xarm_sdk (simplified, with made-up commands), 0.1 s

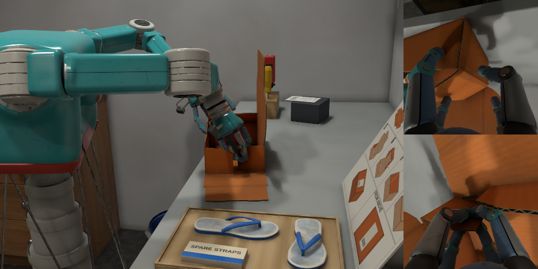R 530 -56 41, 41 -23 -88, -20 92 -33, 1, tips 0 -7 122, 7 0 122, 0 7 123, -7 0 122. L 497 170 92, 55 -42 -72, -6 84 -54, 68, tips 0 23 123, 59 0 127, 0 -58 122, -60 0 123. Base. Camera 310 -1129 447, 10 95 -30, 99 -12 -4
right.set_servo_cartesian([530.2, -56.0, 41.3, -159.3, 19.3, -160.6])
right.set_gripper_position(5)
right.move_thumb(0.0, -6.9, 122.0)
right.move_index(7.5, 0.0, 121.8)
right.move_middle(0.0, 7.2, 122.6)
right.move_ring(-6.6, 0.0, 122.0)
left.set_servo_cartesian([497.1, 169.7, 91.6, -143.0, 26.1, -157.7])
left.set_gripper_position(456)
left.move_thumb(0.0, 23.4, 123.2)
left.move_index(59.3, 0.0, 126.6)
left.move_middle(0.0, -57.6, 122.2)
left.move_ring(-59.7, 0.0, 123.0)
base.move(0.0, 0.0, 0.0)

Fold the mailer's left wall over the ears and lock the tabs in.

right.set_servo_cartesian([528.3, -56.2, 30.9, -159.8, 17.6, -160.5])
right.set_gripper_position(0)
right.move_thumb(0.0, 17.1, 103.3)
right.move_index(-23.5, 0.0, 93.9)
right.move_middle(0.0, -26.5, 91.8)
right.move_ring(25.4, 0.0, 93.0)
left.set_servo_cartesian([501.9, 169.0, 91.1, -143.4, 26.2, -157.8])
left.set_gripper_position(450)
left.move_thumb(0.0, 23.0, 123.0)
left.move_index(56.6, 0.0, 127.2)
left.move_middle(0.0, -56.4, 122.2)
base.move(-0.1, 0.0, 0.0)
